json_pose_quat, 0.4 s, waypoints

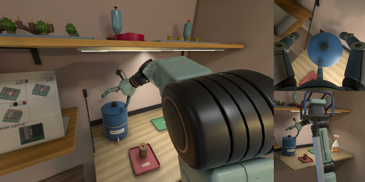R 511 -180 261, 71 27 -65, -8 -88 -46, 122, tips 0 -67 146, 59 34 147, -60 39 146. Base. Head -50 22. Camera 81 139 510, 60 -71 -37, -77 -64 0
{"arm": {"position": [0.511, -0.180, 0.261], "rotation": [0.203, -0.899, 0.129, -0.366], "gripper": 0.122, "thumb": [0.000, -0.067, 0.146], "index": [0.059, 0.034, 0.147], "middle": [-0.060, 0.039, 0.146]}, "base": [0.000, 0.000, 0.000], "head": [-0.872, 0.382]}

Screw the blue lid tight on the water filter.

{"arm": {"position": [0.540, -0.234, 0.260], "rotation": [0.203, -0.899, 0.129, -0.365], "gripper": 0.119, "thumb": [0.000, -0.068, 0.146], "middle": [-0.058, 0.034, 0.147]}}
